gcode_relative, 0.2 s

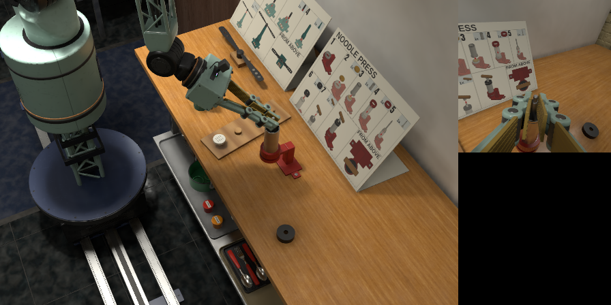R 460 -670 1030, 65 -55 -52, -64 -77 0, 10. Camera -124 -1591 2241, 28 56 -78, 90 -44 0

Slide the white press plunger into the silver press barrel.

G91 G1 X0.0 Y0.0 Z0.0 A-0.2 B-0.2 C0.0 S31.8
